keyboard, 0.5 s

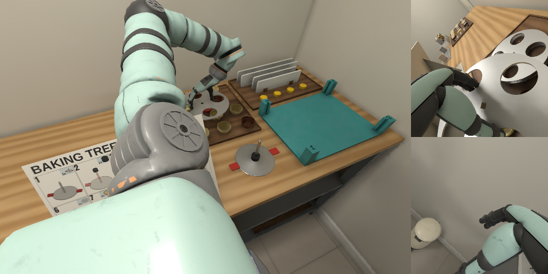R 575 229 -424, 0 100 0, 92 0 39, 81, tips 13 -10 103, 18 89 104, 3 90 105. L -23 458 567, -2 100 -1, 89 2 45, 71, tips 13 1 105, 18 -82 105, 4 -83 105. Base. Head 67 48. Camera 612, -2 75 66, 100 2 0

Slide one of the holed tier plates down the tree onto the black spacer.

L> d88 r10 s42 e20 x14
